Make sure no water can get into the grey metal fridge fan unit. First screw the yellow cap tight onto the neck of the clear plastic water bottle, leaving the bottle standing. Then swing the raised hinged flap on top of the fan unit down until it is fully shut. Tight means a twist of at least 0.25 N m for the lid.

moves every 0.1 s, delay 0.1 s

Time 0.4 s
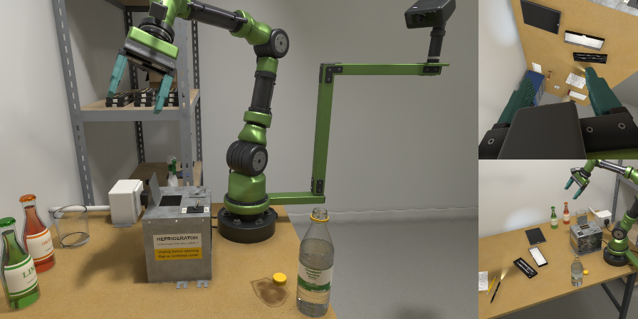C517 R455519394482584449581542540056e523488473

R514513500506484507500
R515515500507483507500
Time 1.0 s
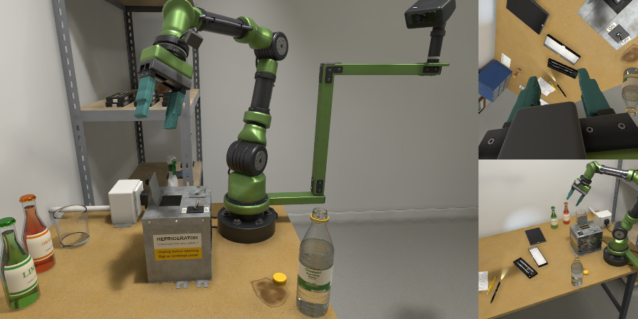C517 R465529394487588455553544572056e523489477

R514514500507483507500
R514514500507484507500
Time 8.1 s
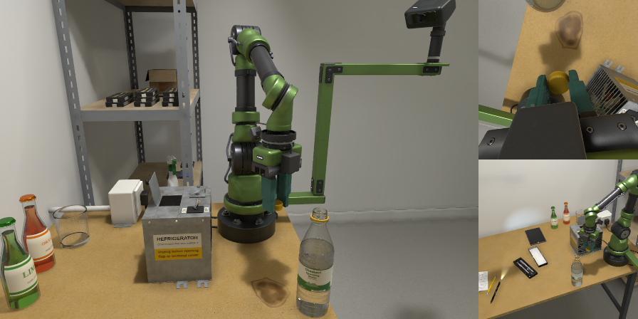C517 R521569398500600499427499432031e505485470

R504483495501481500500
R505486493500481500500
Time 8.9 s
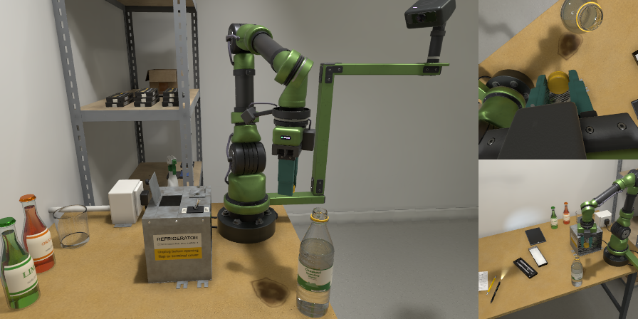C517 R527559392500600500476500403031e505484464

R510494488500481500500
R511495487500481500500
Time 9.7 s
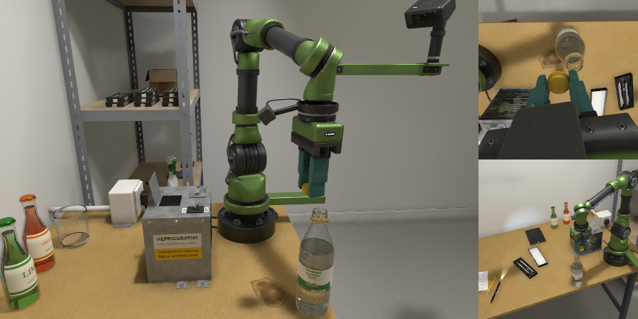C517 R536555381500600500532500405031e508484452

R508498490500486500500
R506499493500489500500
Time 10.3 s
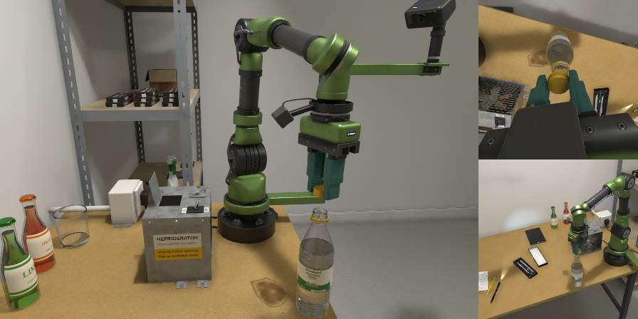C517 R539555377500600500549500413031e510484448

hold
R499506498
R498512496
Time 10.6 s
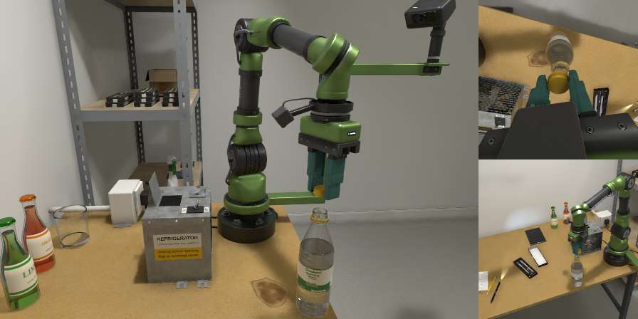C517 R539555377500600500549500413031e510484447

R498513497
R499511499
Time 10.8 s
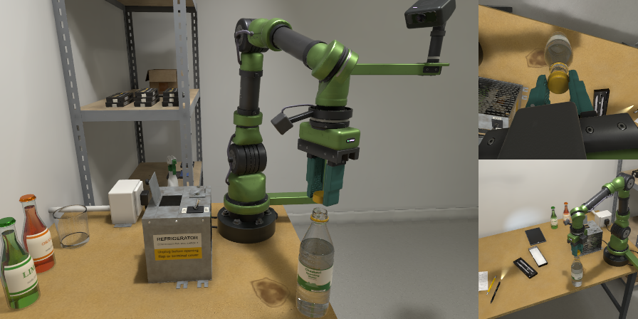C517 R538559376500600500549500413031e510484446

R499509500
R500508499
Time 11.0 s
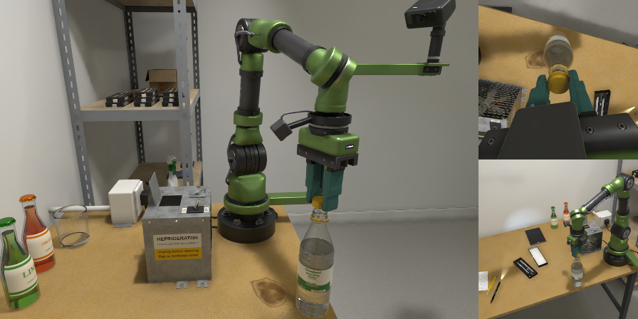C517 R538561376500600500549500413031e510484446

R500506500
R500505500
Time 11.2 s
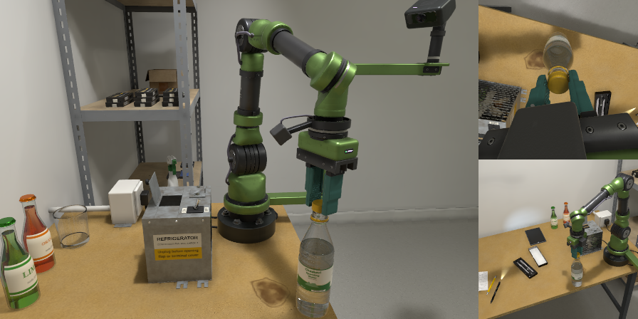C517 R538562376500600500549500413031e510484445

R500504500
R500504500
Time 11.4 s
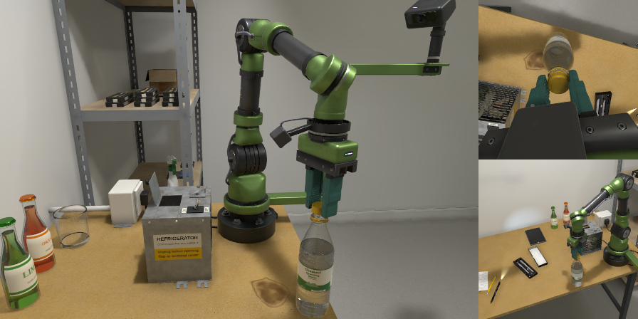C517 R538563376500600500549500413031e511484445

R500503500
hold
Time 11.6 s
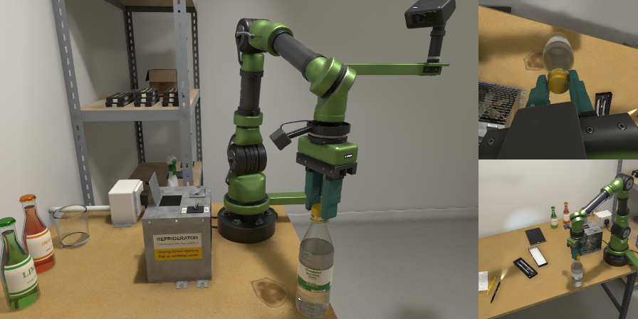C517 R538563376500600500549500413031e511484445

hold
R500502500500508500500
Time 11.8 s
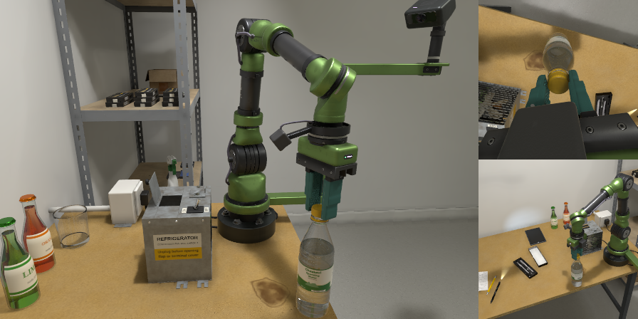C517 R538563376500600500548500412031e511484445

R500503501500518500500
R500504501500531500500
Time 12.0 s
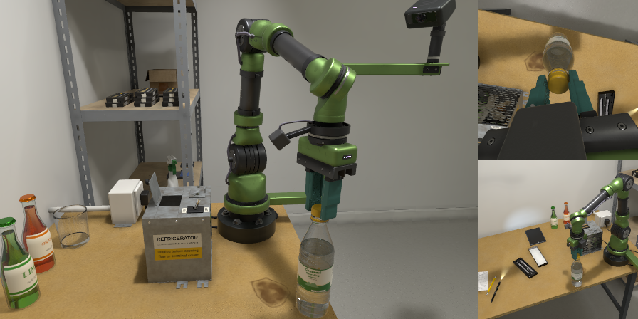C517 R538564376500600500532500405031e511484445

R500504501500542500500
R500504501500550500500
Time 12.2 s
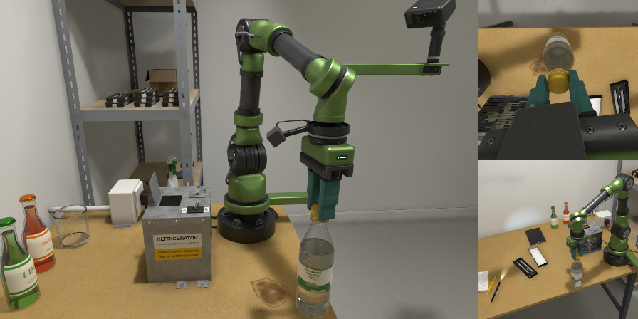C517 R538564376500600500509500400031e511484445

R500504501500555500500
R500504501500557500500
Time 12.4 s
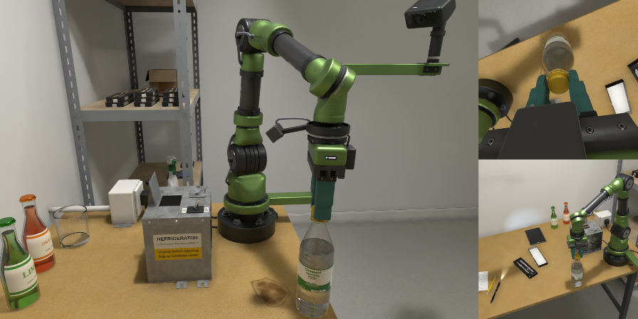C517 R538564376500600500469500405031e511484445

R500504501500557500500
R500504501500557500500
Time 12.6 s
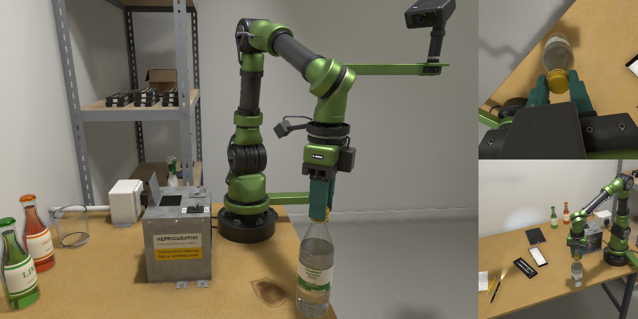C517 R538564376500600499426499433031e511484445

R500504501501557499500
R500504501501557499500
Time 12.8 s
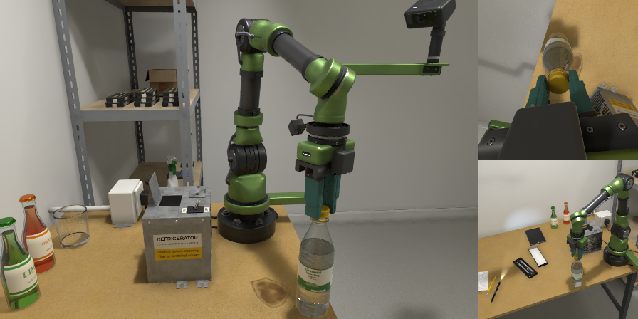C517 R538564376500600499409500459031e511484445

R500504501500557500500
R501504501500557500500
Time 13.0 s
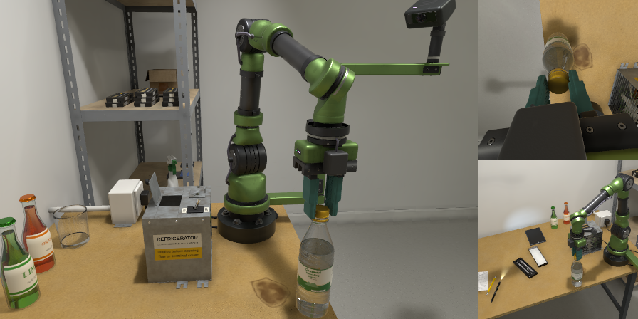C517 R538564376499600499400500509031e511484445

R500504501500557499500
R500504501500557499500
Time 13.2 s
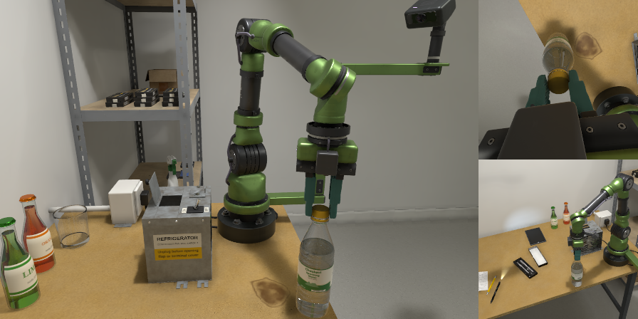C517 R538564376500600499408500540031e511484445

R501504501500557499500
R501504501500557499500
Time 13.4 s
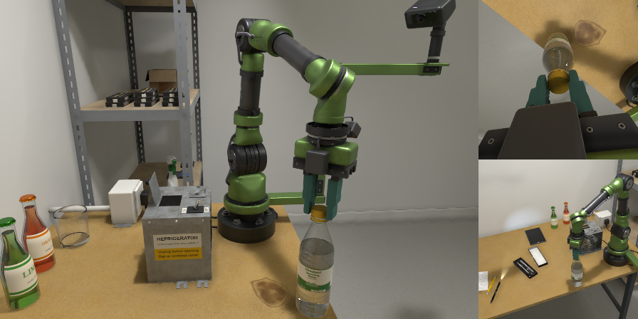C517 R538564376500600499432500573031e511484445

R500504501500557499500
R500504501500557499500
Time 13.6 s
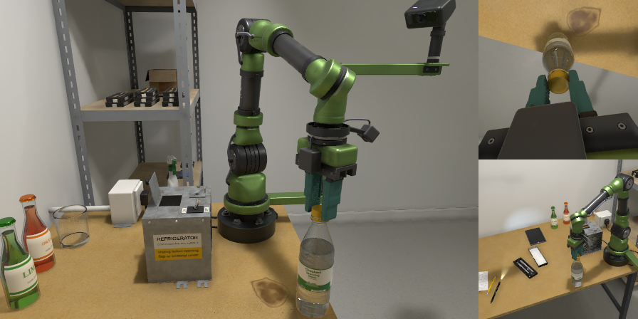C517 R538564376500600500468500595031e511484445

R501504501500556499500
R501504500500550500500
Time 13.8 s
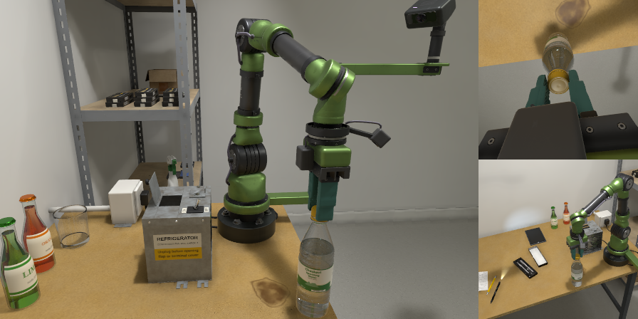C517 R538564376500600500508500600031e511484445

R501503500500543500500
R500502500500533499500
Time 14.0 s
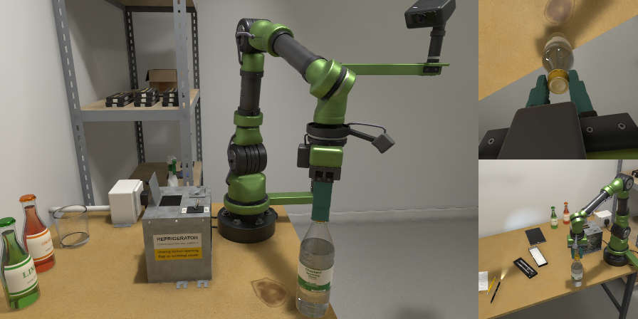C517 R538564376500600500545500589031e511484445

R500501500500524500510
R500500500500513500500
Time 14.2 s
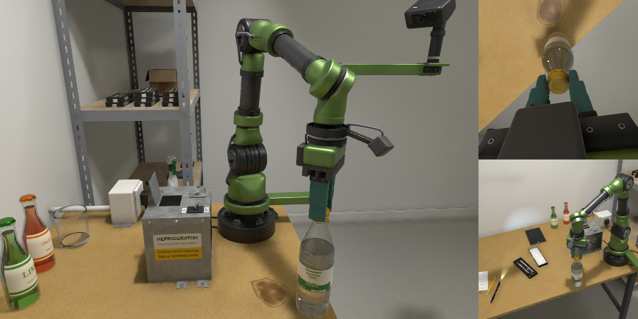C517 R538564376500600500555500583031e511484445

hold
hold
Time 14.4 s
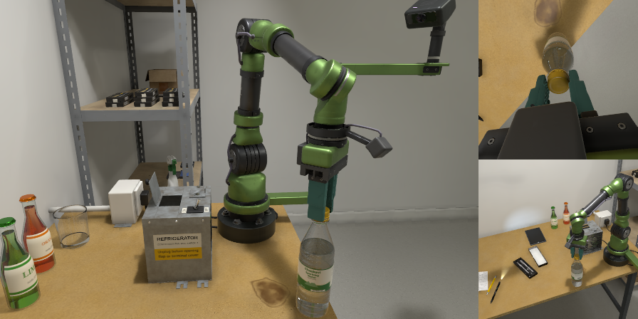C517 R538564376500600500558500581041e511484445

R500499500500499500500
R500494500500493500500
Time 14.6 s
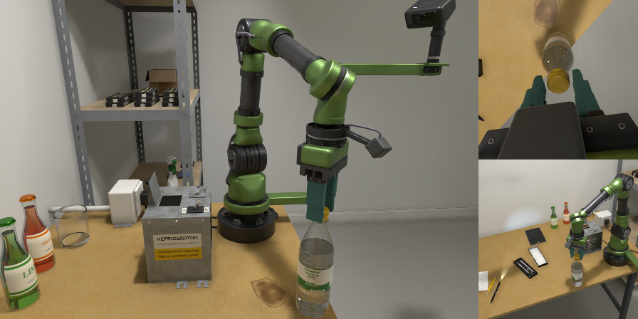C517 R538564376500600500557500582041e511484445

R500489500500483500500
R500491500499467500500
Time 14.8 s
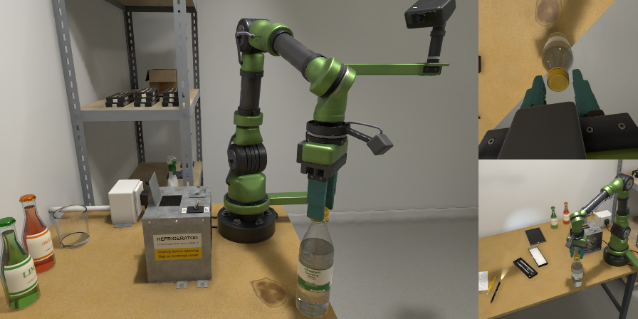C517 R538561376500600500543500590041e511484445

R500496500500453500480
R500500500500446500500
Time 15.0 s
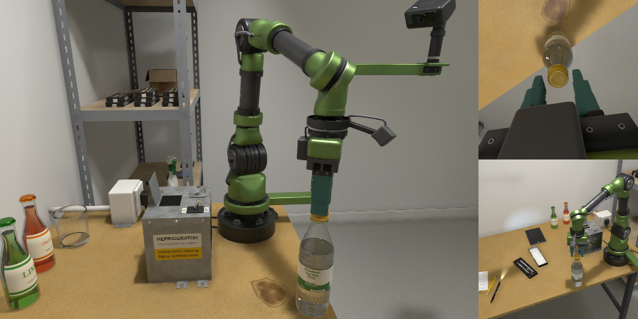C517 R538561376500600500506500600038e510484446

R500501500500448500500
R500500500500467500500
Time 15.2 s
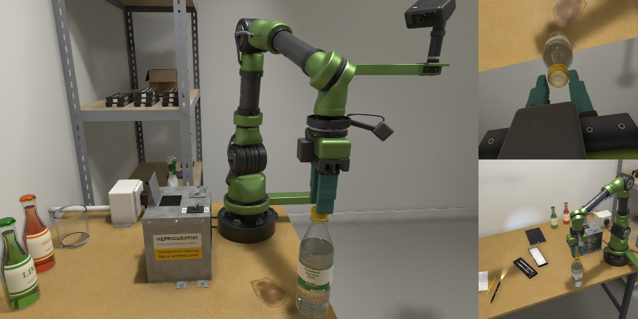C517 R538561376500600500477500597021e510484446

R500500500
R500503500
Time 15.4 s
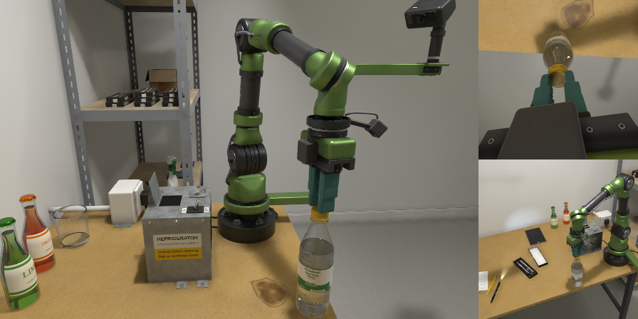C517 R538561376500600500467500594021e510484446

R500507501501500500500
R500509501
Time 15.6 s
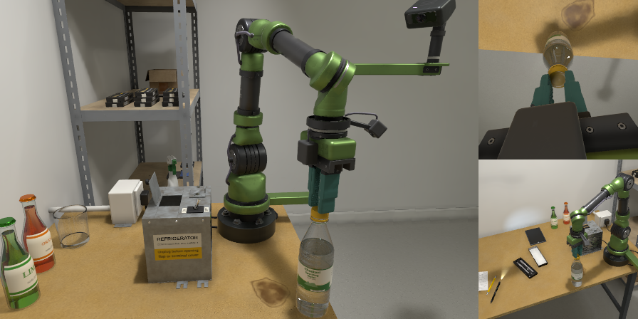C517 R538561376500600500467500594021e510484446

R499512502
R499512502501500501500
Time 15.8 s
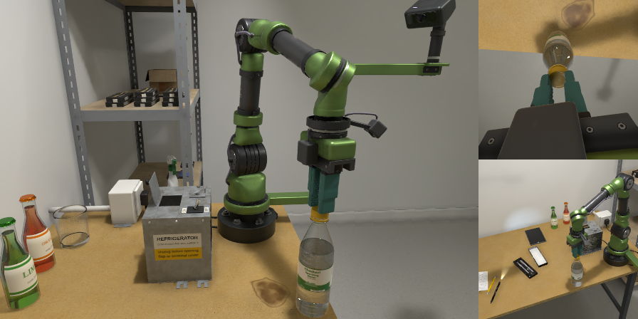C517 R538561376500600500467500594021e510484446

hold
hold
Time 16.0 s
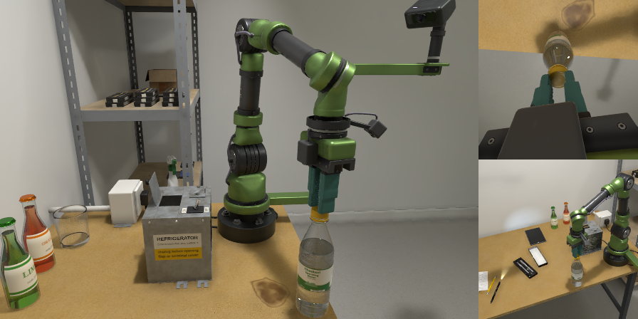C517 R538561376500600500467500594021e510484446

R499512502501501500500
R499513502501508500500
R499513502502516501500
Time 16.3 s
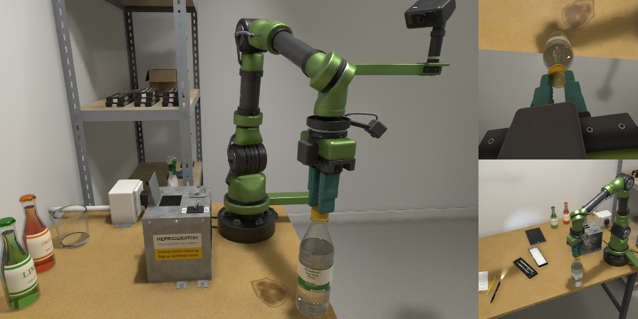C517 R538561376500600499468501595021e510484446

R499514503502523501500
R499514503501527501500
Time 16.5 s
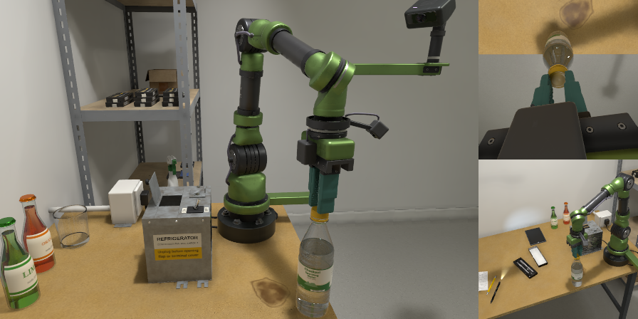C517 R538561376500600500486500599021e510484446

R499513503501529501500
R499514503502529500500
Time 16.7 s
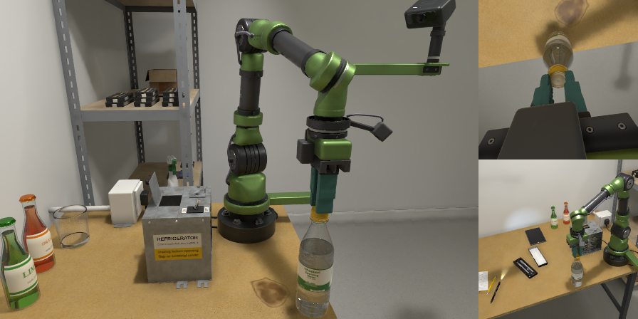C517 R538561376500600499501501600021e510484446

R499514502502530500500
R499514502501530501500
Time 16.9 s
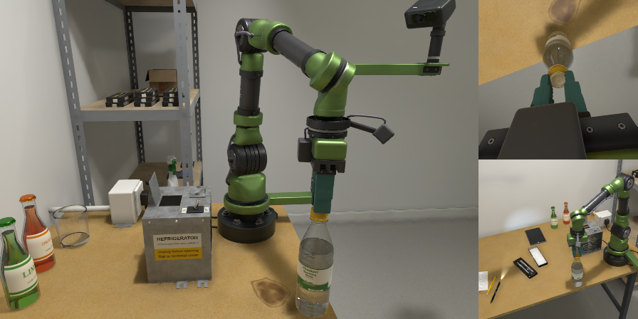C517 R538561376500600500526500596021e510484446

R499514502501526501500
R499514503502521501500
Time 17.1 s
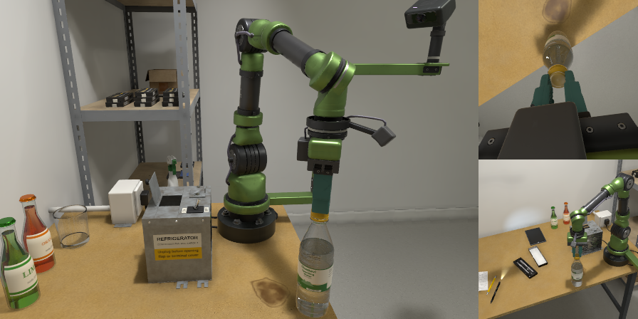C517 R538561376500600499544501590021e510484446

R499514503502514501500
hold
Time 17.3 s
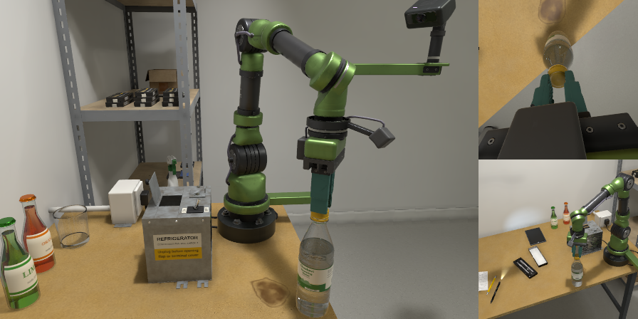C517 R538561376500600500552500585021e510484446

hold
R500499500501501500500
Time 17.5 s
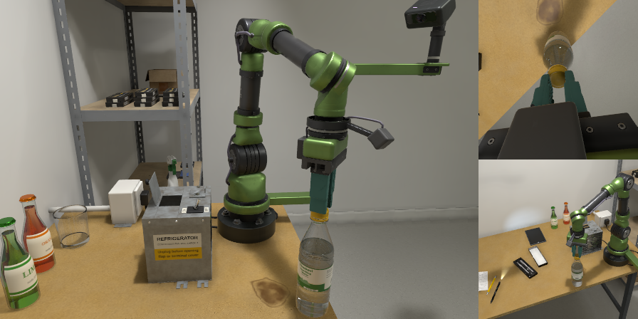C517 R538561376500600500553500585021e510484446

R500496500500501500510
R498488500499500500500
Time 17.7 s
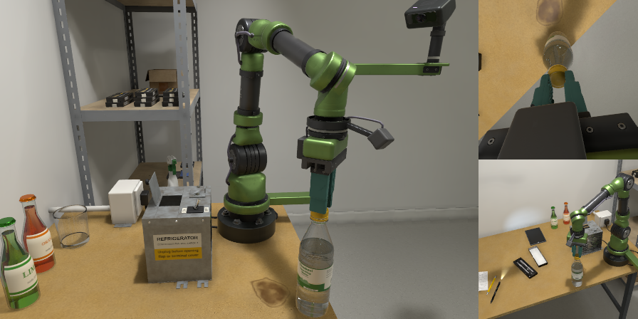C517 R538560376500600500553500585021e510484446

R493479503500499501500
R479475509500497501500
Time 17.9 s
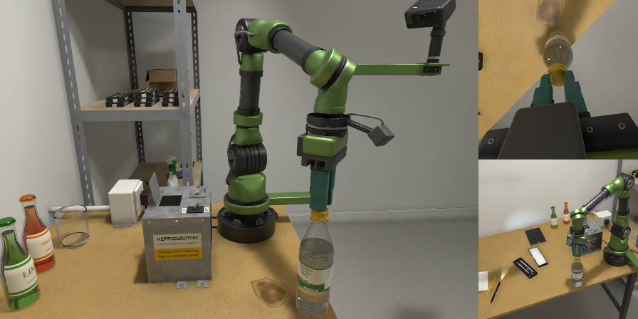C517 R537556376499600500553500585030e510484448

R466477515499496502500
R461485518499492503500
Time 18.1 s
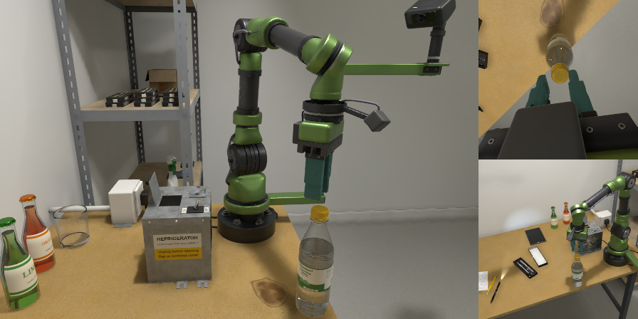C517 R532552379499600499551501586031e507484453

R460492517498488505500
R457497518498487506500
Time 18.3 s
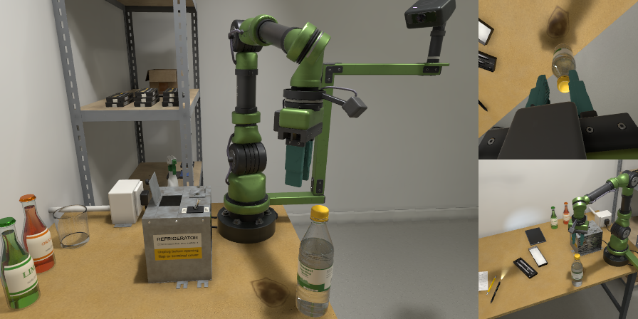C517 R524550382496600498544504590031e505484460

R455499520499488505500
R453499521499489504500
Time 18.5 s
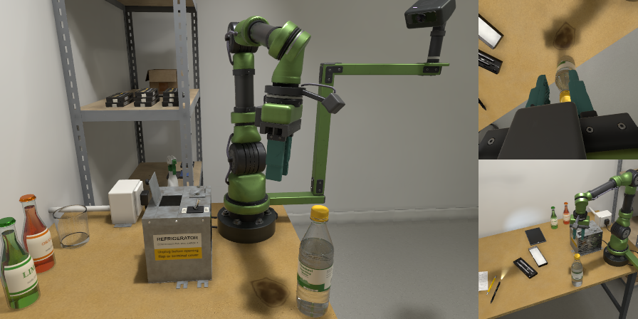C517 R512549387492600495533507594031e503485466

R452499521499490504500
R452499521499490504500
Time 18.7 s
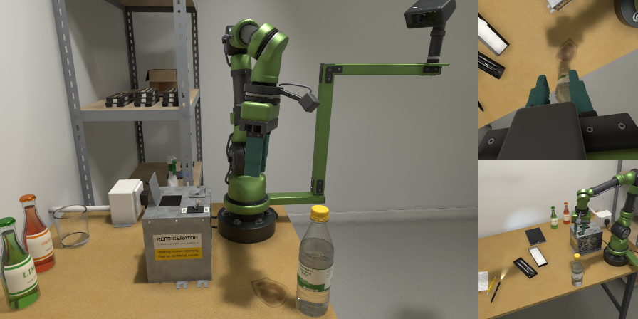C517 R501549392490599493526509596031e501486473

R453499521499490505500
R453499520499488506500e492510526
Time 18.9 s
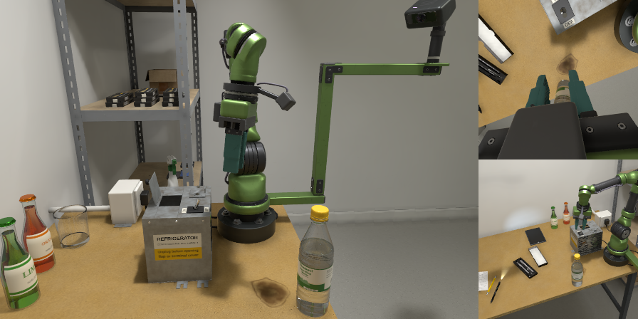C517 R491549397487599492518511598031e500488479

R452499520498487506500e491511525
R453500520498488505500
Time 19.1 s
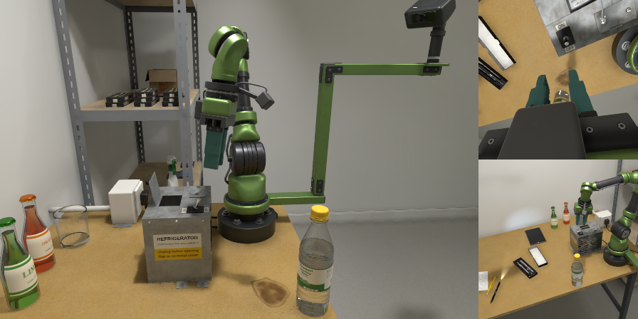C517 R481549401484598489508513599031e498491485

R454501520499490504500
R454503520500493503500
